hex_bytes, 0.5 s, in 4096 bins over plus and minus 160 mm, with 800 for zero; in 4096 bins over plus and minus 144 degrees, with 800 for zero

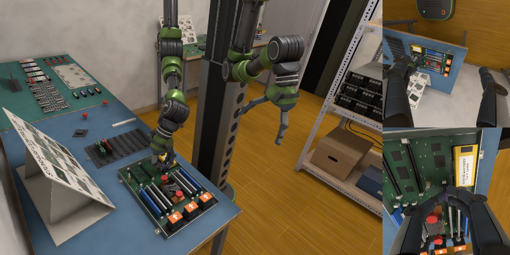R -60 649 676, 8 99 6, 76 -10 64, 0, tips 0 -9 145, 12 8 146, -12 8 146. L 250 399 618, -32 95 5, 66 25 -71, 126, tips 0 75 145, 12 -74 147, -12 -74 146. Base. Camera 702, 4 57 82, 100 -7 0

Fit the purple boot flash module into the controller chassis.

7F87C281D800800800FFF800800800800800800800800800800800800800800800000800800800800800800800800800800800800
